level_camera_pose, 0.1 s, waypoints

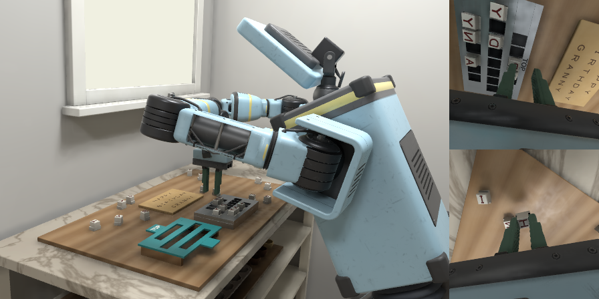R -37 386 1560, 0 100 1, 96 0 29, 17. L -20 387 1200, 0 100 1, -91 0 42, 27. Base. Camera 471, 1 21 98, 100 -5 0
R491597640500600501596500529017 L495597550500600501409500542027 B500500500

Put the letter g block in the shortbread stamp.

R493594633500600500598499522013 L490598549501600500409501542027
